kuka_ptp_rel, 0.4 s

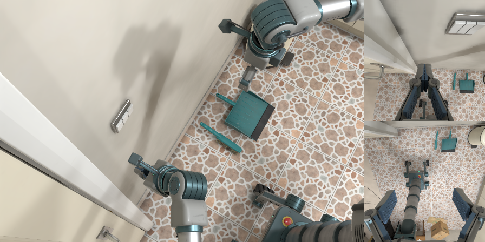R joints 124 29 -99 80 -63 103 -128, 501 -146 1394, 0 0 -100, 0 -100 0, 96. L joints 105 40 -100 99 -114 69 -114, 631 183 1250, 63 1 -77, 1 -100 0, 0. Torso joints 532. Camera 431 302 2285, 16 -26 -95, -86 -51 -1

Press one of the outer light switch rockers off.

L: PTP_REL {A1 -4.11, A2 -6.46, A3 -1.74, A4 1.20, A5 -22.41, A6 -1.82, A7 16.14}
L: GRIP(0.3)
